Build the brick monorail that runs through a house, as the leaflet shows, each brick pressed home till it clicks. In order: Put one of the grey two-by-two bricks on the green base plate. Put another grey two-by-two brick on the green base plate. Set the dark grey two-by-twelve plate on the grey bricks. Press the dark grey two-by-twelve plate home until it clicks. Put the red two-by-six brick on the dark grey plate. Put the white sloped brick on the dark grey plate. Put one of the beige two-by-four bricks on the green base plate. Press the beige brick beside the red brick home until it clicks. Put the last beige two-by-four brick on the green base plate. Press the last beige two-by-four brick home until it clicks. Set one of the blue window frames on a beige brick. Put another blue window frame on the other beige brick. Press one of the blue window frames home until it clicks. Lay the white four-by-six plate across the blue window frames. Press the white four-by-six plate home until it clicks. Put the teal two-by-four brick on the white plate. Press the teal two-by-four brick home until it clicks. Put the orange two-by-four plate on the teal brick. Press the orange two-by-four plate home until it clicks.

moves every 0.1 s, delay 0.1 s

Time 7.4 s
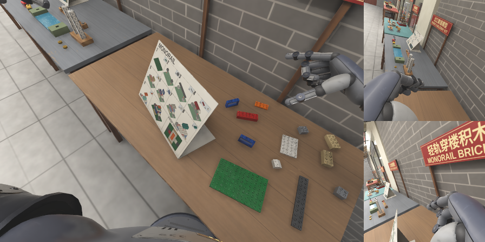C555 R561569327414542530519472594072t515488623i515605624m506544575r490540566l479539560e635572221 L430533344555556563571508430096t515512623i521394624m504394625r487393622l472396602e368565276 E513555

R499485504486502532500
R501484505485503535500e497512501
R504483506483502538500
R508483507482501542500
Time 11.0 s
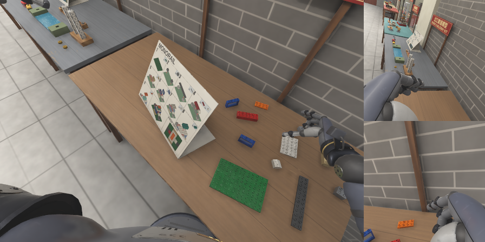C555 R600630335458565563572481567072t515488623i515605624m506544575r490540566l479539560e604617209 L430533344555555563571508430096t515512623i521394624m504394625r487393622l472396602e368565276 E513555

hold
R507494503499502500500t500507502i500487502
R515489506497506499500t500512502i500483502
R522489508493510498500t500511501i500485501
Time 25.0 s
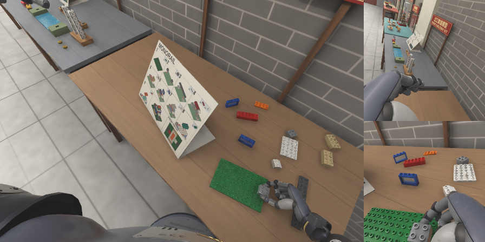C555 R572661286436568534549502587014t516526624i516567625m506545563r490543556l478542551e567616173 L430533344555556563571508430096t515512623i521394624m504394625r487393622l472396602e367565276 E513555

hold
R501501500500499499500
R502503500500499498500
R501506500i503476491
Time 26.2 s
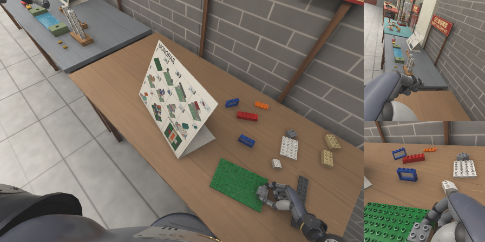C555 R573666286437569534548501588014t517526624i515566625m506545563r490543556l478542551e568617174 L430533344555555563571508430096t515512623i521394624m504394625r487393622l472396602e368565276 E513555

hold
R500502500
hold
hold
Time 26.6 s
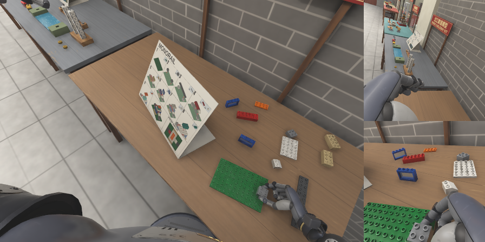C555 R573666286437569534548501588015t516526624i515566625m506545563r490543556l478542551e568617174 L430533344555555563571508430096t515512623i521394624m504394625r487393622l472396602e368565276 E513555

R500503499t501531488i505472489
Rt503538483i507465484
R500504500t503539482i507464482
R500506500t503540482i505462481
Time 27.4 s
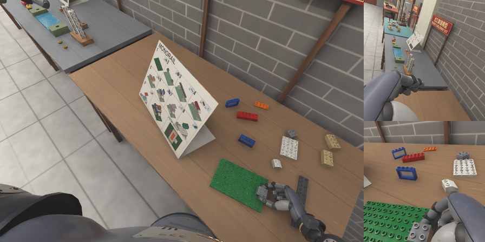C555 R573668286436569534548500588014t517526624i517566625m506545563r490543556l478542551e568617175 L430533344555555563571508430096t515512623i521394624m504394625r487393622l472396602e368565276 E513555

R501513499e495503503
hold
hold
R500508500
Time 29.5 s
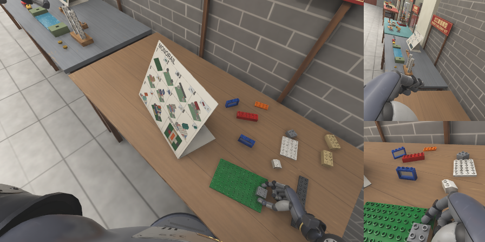C555 R573667286437570534548501588026t516519624i515574625m506544569r490541561l478540555e567617174 L430533344555555563571508430096t515512623i521394624m504394625r487393622l472396602e368565276 E513555

R509468500499500499500t499501500m500499504r500500502l500500502
R518461500499500498500t499497500i500504500m500500502r500500502l500500502
R525459502498501497500r500500502
R530460506497501496500l501500502
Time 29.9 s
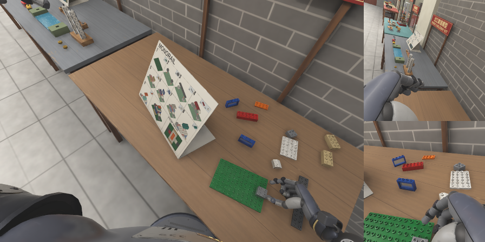C555 R578652286438572533548501587027t515518624i515576625m506543574r490541564l478539558e573614173 L430533344555555563571508430096t515512623i521394624m504394625r487393622l472396602e368565276 E513555

R533462510498501495500r500499501e531500513
R534465514498501495500r500499501e534501518
R533466519497502495500l500500501e537500524
R532468523496504495500
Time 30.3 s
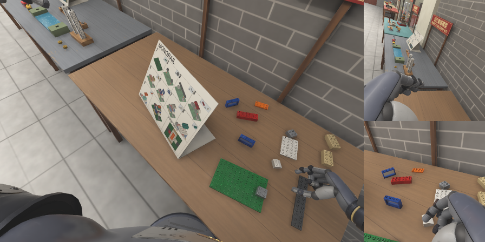C555 R593635291445577531550501586030t515516624i515578625m506544574r490540566l479539559e588614180 L430533344555555563571508430096t515512623i521394624m504394625r487393622l472396602e368565276 E513555

R531472527496509495500
R529475531497513494500
R525479536497516495500
R522485539498517496500
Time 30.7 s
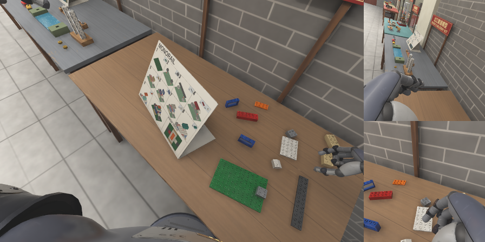C555 R607624303456583534563501578030t515516624i515578625m506544574r490540566l479539560e602615197 L430533344555555563571508430096t515512623i521394624m504394625r487393622l472396602e368565276 E513555

R518492540499518498500
R515498539500518499500
R511506538501518500500
R508514536502518501500
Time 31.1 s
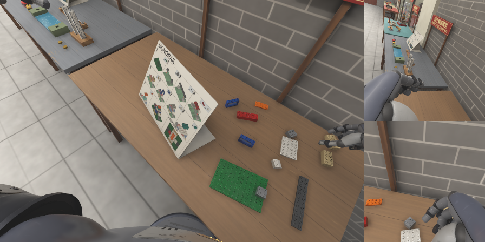C555 R615621321469585543581501558030t515516624i515578625m506544574r490540566l479539560e604619216 L430533344555556563571508430096t515512623i521394624m504394625r487393622l472396602e368565276 E513555

R506523533504517501500
R506531529505516501500
R506540522505513502500
R506546515506509502500
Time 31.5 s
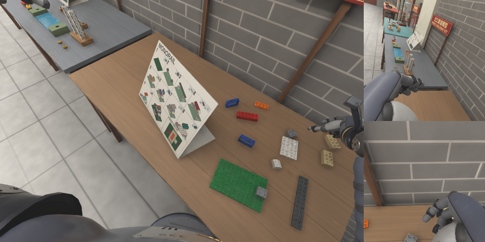C555 R619632336479581554593500536030t515516624i515578625m506544574r490540566l479539560e594626227 L430533344555556563571508430096t515512623i521394624m504394625r487393622l472396602e368565275 E513555

R507549507505505501500
R507547501504501501500e488506490
R506538498e495502491
R505527497501500500500e497501494
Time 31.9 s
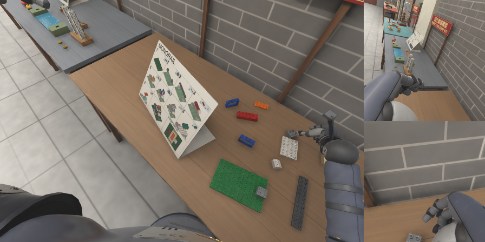C555 R622652339480577561595500531030t515516624i515578625m506544574r490540566l479539560e588629224 L430533344555556563571508430096t515512623i521394624m504394625r487393622l472396602e368565276 E513555

R502514499e497501498
hold
R500500499
hold
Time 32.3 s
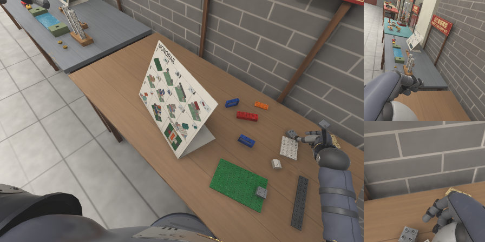C555 R623657339480577561595500531030t515516624i515578625m506544574r490540566l479539560e587629224 L430533344555555563571508430096t515512623i521394624m504394625r487393622l472396602e368565276 E513555

hold
hold
R500500507t500503500i500497500
R500502515t501517498i501484498m500500498r500500498l500500498
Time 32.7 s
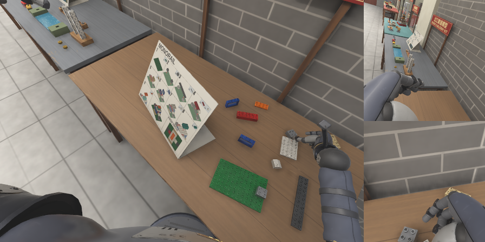C555 R623657340480577561595500531029t515516624i515578625m506544574r490540566l479539560e587629225 L430533344555555563571508430096t515512623i521394624m504394625r487393622l472396602e368565276 E513555

R499508519t500505500i500496500m500500501r499500500l501500500
R499514519t501519496i502482496m500500498r500500498l500500498
R500520513t499493501i499506501m500500501r500500501l500500501
R500522506500501500500
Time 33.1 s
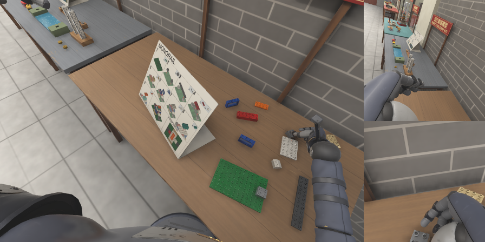C555 R623663347480577561595500531008t516531622i516563623m506544573r490540565l478539558e585630232 L430533344555556563571508430096t515512623i521394624m504394625r487393622l472396602e368565275 E513555

R500518502
R501512501
R500506500t501499500
hold
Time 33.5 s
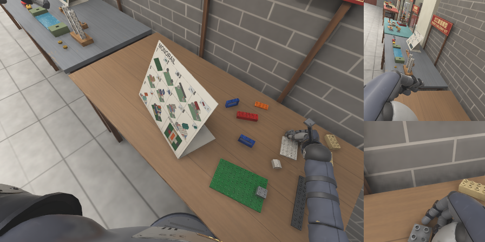C555 R623669348481577561595500530024t515519624i515574625m506544574r490540566l478539560e583630234 L430533344555556563571508430096t515512623i521394624m504394625r487393622l472396602e368565276 E513555

hold
Rt500505500i500495500
hold
Ri500495500
Rt500504500i500494500
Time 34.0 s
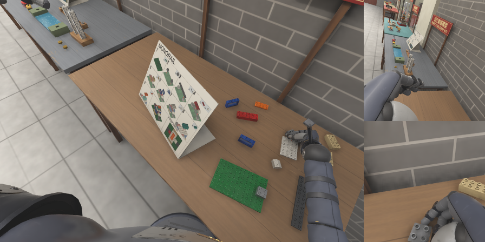C555 R623669348481577561595500530017t515524624i515569626m506544574r490540566l478539560e583630234 L430533344555556563571508430096t515512623i521394624m504394625r487393622l472396602e368565276 E513555

hold
Rt500501500i500498500
Rt501515496i502484495m500500499r500500499l501500499
Rt503529490i505471489m500500497r500500497l501500497
Rt503534486i506467485
Rt503533487m500500497r500500497
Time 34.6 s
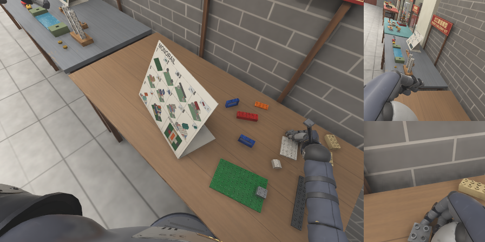C555 R623669348481577561595500530014t515526624i517567625m507544571r490540564l479539557e583630234 L430533344555555563571508430096t515512623i521394624m504394625r487393622l472396602e368565276 E513555

Rt504533487i505466485m500500497r500500497l501500498
Ri505467485m500500497l501501498
Rt503529489i505470487m500500497r500500497l500500498
R500499500t502523493i504476492m500500497r500500497l500500498
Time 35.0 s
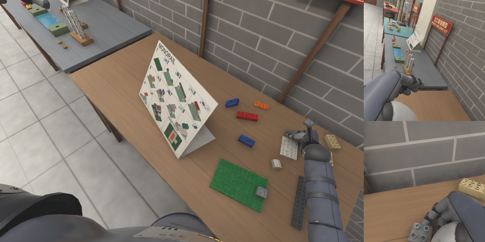C555 R623669348481577561595500530013t515527624i516566625m507544568r490540561l479540555e583630234 L430533344555555563571508430096t515512623i521394624m504394625r487393622l472396602e368565276 E513555

R500491500t502519495i503480494m500500497l500500498
R499481498t502518495i501481494m500500497r500501497l500501498
R489475491499497499500t502516496i502483495m500500497l500501498
R477474484497495499500t502515496i502485495m500501498e506499480
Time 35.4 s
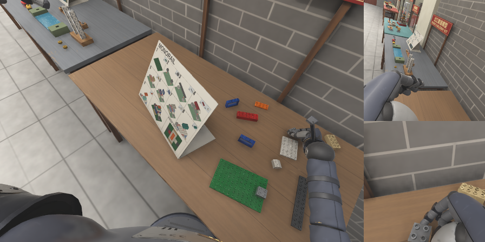C555 R621662346480577561595500531014t515526624i515567625m507544564r490541557l479540552e584630231 L430533344555556563571508430096t515512623i521394624m504394625r487393622l472396602e368565275 E513555

R467481478495493499500t502517496i503483495r500501499l500501499e502500476
R461490475495492498500t502520494i503481494m500501499e496502475
R457496474495492498500t502525492i503476491r499502499e492503474
R456497475495492499500t503526491i504475490e490502476
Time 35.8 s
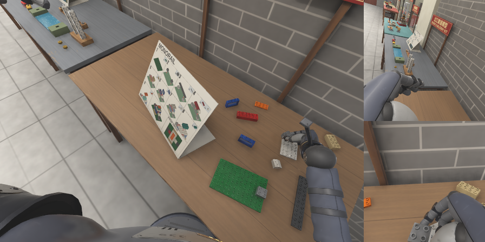C555 R604656335476582552591500541015t515526624i515566625m507545563r490542556l478541551e583631220 L430533344555556563571508430096t515512623i521394624m504394625r487393622l472396602e368565276 E513555

R456498476496492499500t503527491i505474490e490501477
R456499477497492499500
R455499477498491499500t503528490i504473489
R455498478499489500500t503529489i502471488
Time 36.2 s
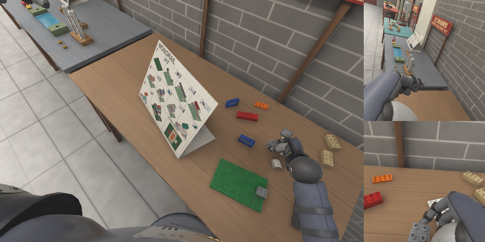C555 R584655325472585545585500552014t515526624i519566626m507545562r490543556l478541551e577631210 L430533344555556563571508430096t515512623i521394624m504394625r487393622l472396602e368565276 E513555

R455498479500488501500t504530489
R455499480501488501500t506533487i500467485e496495478
R455500481502487502500t508534486i500465484
R455500481502486503500t508533487i501467485
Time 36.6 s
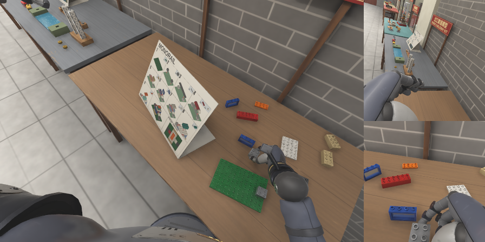C555 R564655316463584540574500567014t515526624i516566625m507545562r490543556l478541551e575629200 L430533344555555563571508430096t515512623i521394624m504394625r487393622l472396602e368565276 E513555

R455502481503485504500t506529489i505472489
R456505482503484505500t503524492i504476492
R460511483503484505500t501521494i504480494
R466517486503486505500t499517495i503483495
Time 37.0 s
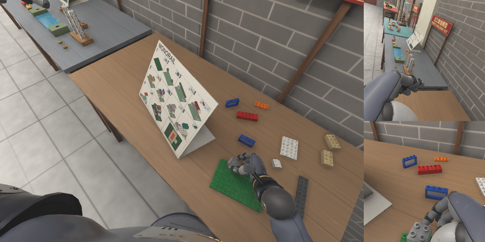C555 R544657308449580533556501583014t519526624i516567626m507545562r490543556l478541551e576626193 L430533344555555563571508430096t515512623i521394624m504394625r487393622l472396602e368565276 E513555

R478520491502491504500t498515496i501484495
R490518496t499514497i501485496
R497511498500499501500t500517495i502482494e503499500
Rt501521494i503480494
